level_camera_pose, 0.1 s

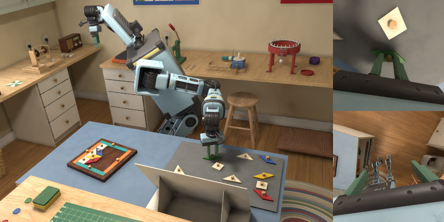R -505 524 1954, 0 100 0, -11 0 99, 110. L 159 937 1219, 1 100 0, -99 1 -11, 26. Base. Camera 971, -4 48 88, 100 8 0
R374631738500600500489500599110 L540734555501600500401501489026 B500500500

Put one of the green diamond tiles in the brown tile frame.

L540735555
